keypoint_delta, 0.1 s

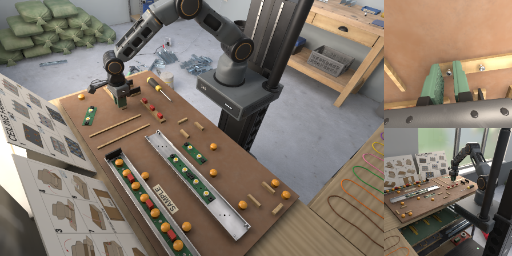R -253 633 760, 0 100 1, -64 0 77, 18. Base. Camera 680, 6 71 70, 100 -9 0

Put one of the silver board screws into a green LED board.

R500507500500500500500500500
